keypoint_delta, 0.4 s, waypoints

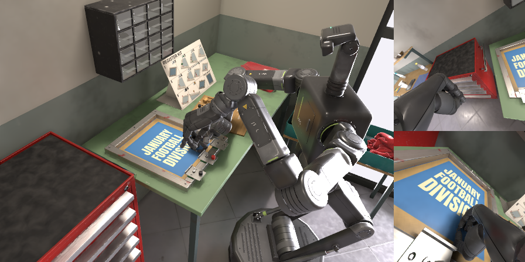R 48 977 1088, 0 100 0, -86 0 50, 0, tips 17 35 107, 18 56 108, 7 43 74, -10 40 66, -21 39 60. L 27 574 692, 0 100 0, 100 0 -2, 0, tips 13 -48 121, 21 -45 123, 5 -51 125, -12 -51 122, -28 -88 110. Base. Camera 975, 3 61 79, 100 -5 0

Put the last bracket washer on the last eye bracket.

R501490501496499502504499497t501503497i501497497m500500497r500500497l501500497 L500500500504501500495501500t508466477i498518490m500512493r500500500l500501501 B500500500
